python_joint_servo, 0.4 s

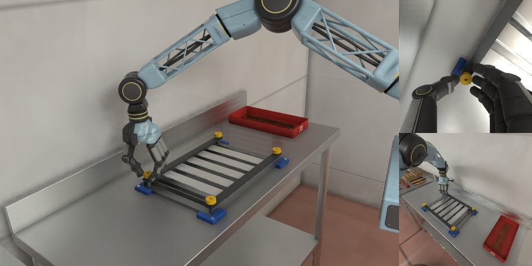R joints 9 57 33 74 -32 61 -168, 857 133 67, -4 -1 -100, -96 -29 4, 27, tips 0 -25 176, 30 24 178, 0 25 178, -30 22 178. Torso joints 469. Camera 169 1003 665, 45 -80 -40, -88 -47 -5
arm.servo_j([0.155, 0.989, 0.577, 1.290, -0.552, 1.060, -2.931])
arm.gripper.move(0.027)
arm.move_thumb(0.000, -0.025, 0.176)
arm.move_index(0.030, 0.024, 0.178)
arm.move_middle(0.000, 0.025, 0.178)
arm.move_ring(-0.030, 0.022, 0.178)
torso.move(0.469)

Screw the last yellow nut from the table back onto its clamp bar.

arm.servo_j([0.149, 0.988, 0.566, 1.290, -0.542, 1.055, -2.886])
arm.gripper.move(0.012)
arm.move_thumb(0.000, -0.019, 0.174)
arm.move_index(0.030, 0.020, 0.177)
arm.move_middle(0.000, 0.022, 0.177)
arm.move_ring(-0.030, 0.019, 0.178)
